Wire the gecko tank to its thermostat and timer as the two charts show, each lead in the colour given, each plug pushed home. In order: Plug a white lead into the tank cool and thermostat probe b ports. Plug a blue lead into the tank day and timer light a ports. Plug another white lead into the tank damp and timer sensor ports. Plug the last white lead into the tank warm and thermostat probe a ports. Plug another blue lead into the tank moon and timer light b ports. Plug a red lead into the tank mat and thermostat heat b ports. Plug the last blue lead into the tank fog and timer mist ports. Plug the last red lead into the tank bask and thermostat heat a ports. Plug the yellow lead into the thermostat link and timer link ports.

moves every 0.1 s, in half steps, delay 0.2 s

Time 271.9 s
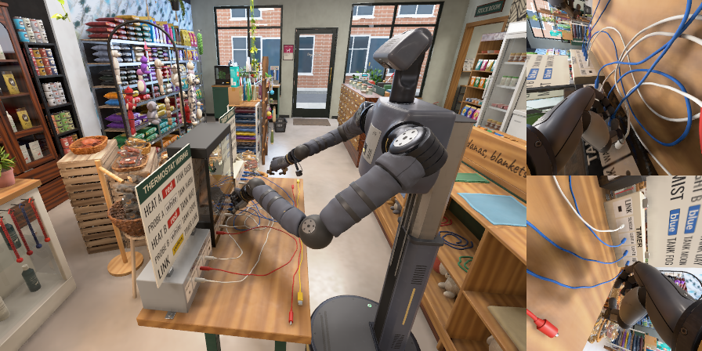C524 R518644575496579562400499494010t517529607i518565607m506543574r490540566l478539560e608592594 L466649490433575501488491401000t518465605i519443607m507456573r490460565l479461558e536610400

L500496500t501491496i502511495m500500497r500500497l500500498
L496494498t501493496i502510495m500500497r500500497l500500498
L494496499t501492496m500500497r500500497l500500498
L490498497t501490495i503512493m500500497l500499498
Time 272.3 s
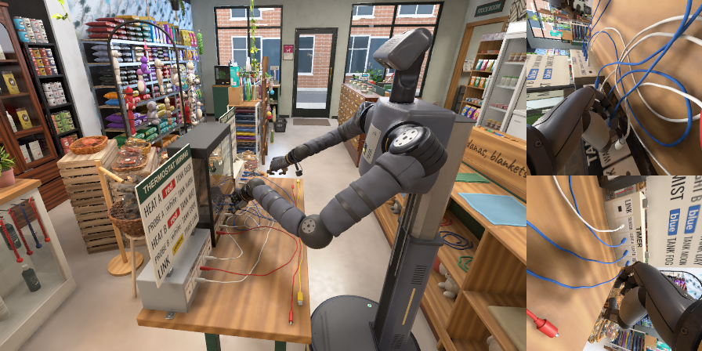C524 R518644575496578562400499494010t517529607i518565607m506543574r490540566l478539560e608592594 L466649491433575501488491401000t518464606i519443608m507456569r490460561l479461555e536610400

L490498497t501487493i503513491m500500497r500499498l500499498
Lt501485492i503515490m500500497
Lt501483490i504517488m500499498l500499499
Lt502482489i505519486m500499498r499499499l500499499
